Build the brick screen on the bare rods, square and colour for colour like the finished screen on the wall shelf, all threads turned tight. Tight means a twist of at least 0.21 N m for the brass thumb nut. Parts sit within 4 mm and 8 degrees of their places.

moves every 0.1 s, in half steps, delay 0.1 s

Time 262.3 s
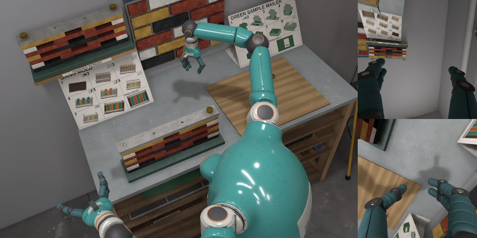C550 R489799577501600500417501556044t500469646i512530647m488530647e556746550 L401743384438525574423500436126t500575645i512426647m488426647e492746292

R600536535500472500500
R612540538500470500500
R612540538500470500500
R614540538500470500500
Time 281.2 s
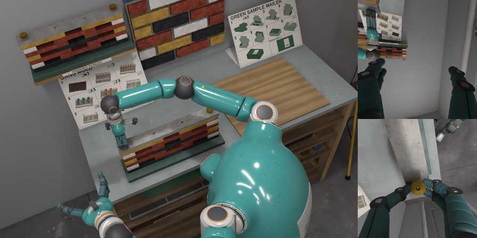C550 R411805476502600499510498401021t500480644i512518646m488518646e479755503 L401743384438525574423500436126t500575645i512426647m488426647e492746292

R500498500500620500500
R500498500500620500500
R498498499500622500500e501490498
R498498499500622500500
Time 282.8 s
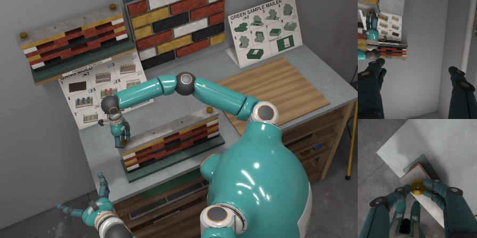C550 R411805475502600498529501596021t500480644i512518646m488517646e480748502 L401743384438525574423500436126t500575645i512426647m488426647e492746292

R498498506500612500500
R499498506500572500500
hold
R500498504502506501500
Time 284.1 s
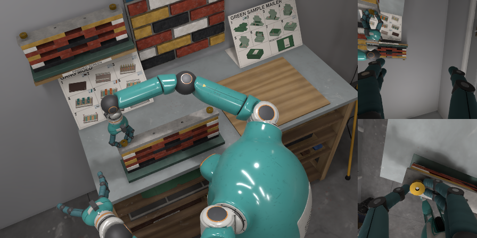C550 R411804476502600498562501579027t500476645i512521646m488520646e481747501 L401743384438525574423500436126t500575645i512426647m488426647e492746292

R500500500500380500500t500499499
R501500498501380498500
R502504501501378498500e497508503
R500500500500378500500i500501500m500501500
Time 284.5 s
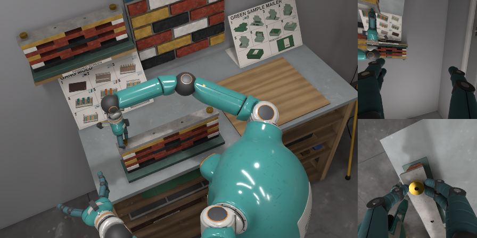C550 R411805476502600498479502598031t500475644i512523646m488523646e480750502 L401743384438525574423500436126t500575645i512426647m488426647e492746292

R500498500500378500500t500500501i500502500m500502500
R500498500502380501500
R500500500502378501500t500500501e500506500
R500500500500380500500t500499500m500501500
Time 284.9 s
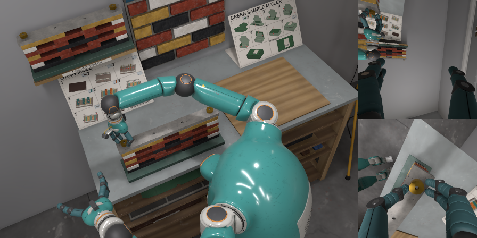C550 R411804476502600499410502544033t500475645i512525646m488524646e480751503 L401743384438525574423500436126t500575645i512426647m488426647e492746292

R498498499500380500500t500499500
R500504500501380498500e497508501
R500500500500378500500m500501500
R500498500500378500500
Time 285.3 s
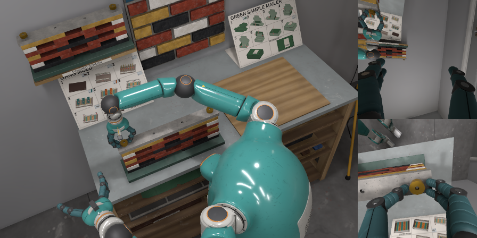C550 R411805476502600499409501458034t500474645i512525646m488525646e479753503 L401743384438525574423500436126t500575645i512426647m488426647e492746292

R500500500500378500500e501504498
R501500498502378501500
R501500498502380501500
R500504500501380498500
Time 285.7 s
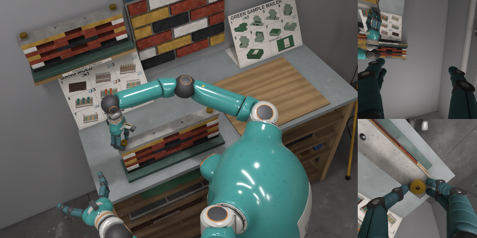C550 R411804476501600498476499403035t500474645i512525646m488526646e479754503 L401742384437524574423500436126t500575645i512426647m488426647e492746292

R499500502501380498500e498502499
R500498500500380500500
R500498500500380500500
R500498500500378500500
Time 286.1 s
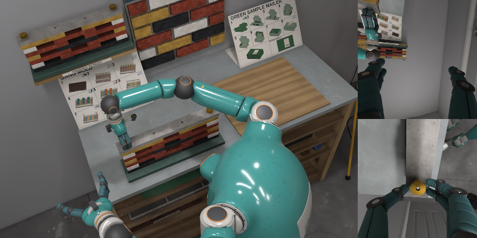C550 R411805476502600498560498420035t500474645i512525646m488526646e479755503 L401743384438525574423500436126t500575645i512426647m488426647e492746292

R500500500502378501500e500500500
R500502500500378500500
R500500500500388500500
R500502500500430500500
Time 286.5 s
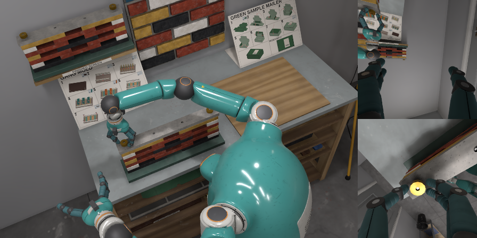C550 R411804476502600499600498498035t500474645i512525646m488526646e479756503 L401743384438525574423500436126t500575645i512426647m488426647e492746292

R500500500500474500500
hold
hold
Rt500503500i500496500m500496500
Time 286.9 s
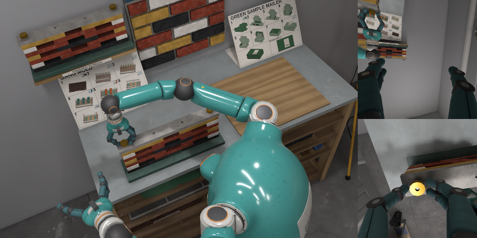C550 R411805476502600498596499529035t500474645i512525646m488526646e478757503 L401743384438525574423500436126t500575645i512426647m488426647e492746292

R501498498500502500500t500504500
R501498498500504500500i500496500m500496500
R500498500500506500500t500504500i500496500m500496500
R500500500500508500500t500499500i500496500m500496500
R500500500500510500500t500499500i500496500m500496500
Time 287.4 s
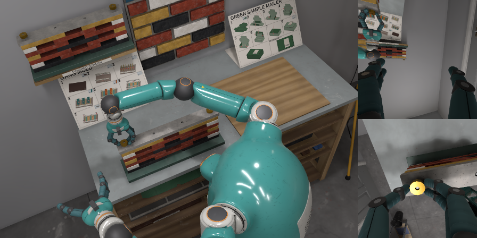C550 R411804476502600498596499526027t500477645i512521646m488521646e478757503 L401743384438525574423500436126t500575645i512426647m488426647e492746292

R500500500500516500500i500496500m500495500
R500500500500528500500t500506499i500496499m500496499
R498500499500564500500t500519493i500487495m500487495e503492499
R498500499500600500500t500530485i500478490m500478490
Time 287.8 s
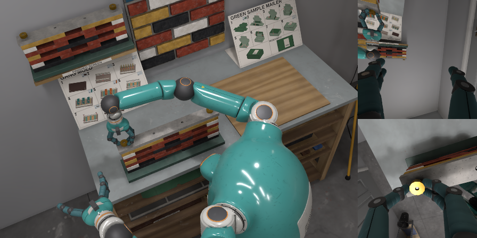C550 R411804476502600498599498513025t500477645i512518647m488519647e478757503 L401743384438525574423500436126t500575645i512426647m488426647e492746292

R500500500500616500500t500532483i500475488m500475488
R500500500500620500500i500474488m500474488e502492501
R501498498500620500500t500531484
R501498498500620500500m500475489
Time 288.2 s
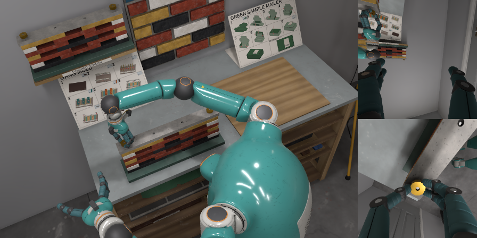C550 R411805476502600498579497439020t500480644i512517646m488517646e479756503 L401743384438525574423500436126t500575645i512426647m488426647e492746292

R500498500499622502500
R498498499499622502500e503492499
R498498499500620500500
R498498499500620500500
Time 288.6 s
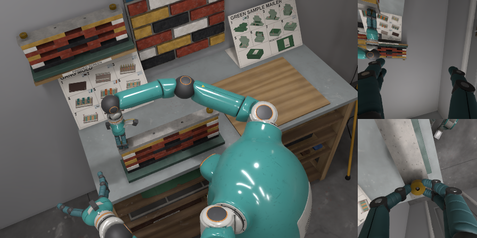C550 R411805476502600498502498400020t500480644i512517646m488517646e479755504 L401742384438525574423500436126t500575645i512426647m488426647e492746292

R498498499500622500500e501490498
R498498499500622500500
R497498501500622500500
R497498501500620500500e503490497
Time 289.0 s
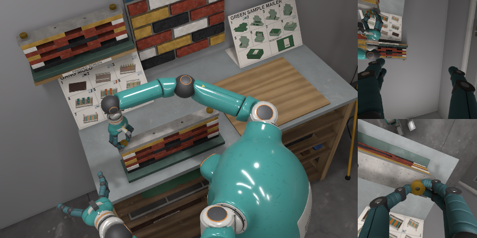C550 R411805476502600498423500436020t500480644i512516646m488517646e479753503 L401743384438525574423500436126t500575645i512426647m488426647e492746292

R497498501500620500500
R499498502500620500500
R499498502500622500500e503490497
R499498502500622500500
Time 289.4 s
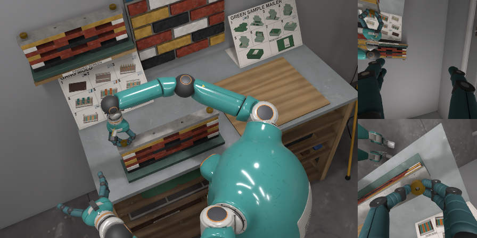C550 R411805475502600498402502519020t500480644i512516646m488517646e479752503 L401743384438525574423500436126t500575645i512426647m488426647e492746292

R499498502500622500500
R499498502500622500500e502488496
R499498502500622500500
R499498502500620500500
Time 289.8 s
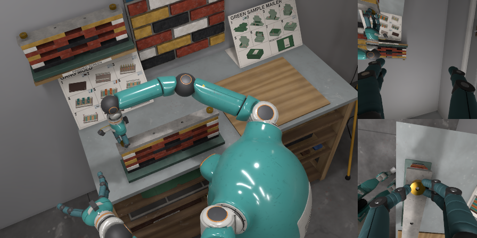C550 R411805475502600498454502589020t500480644i512516646m488517646e480750502 L401743384438525574423500436126t500575645i512426647m488426647e492746292

R499498502500622500500e504488495
R501498503500622500500
R501498503500622500500
R499498502500612500500e504488495
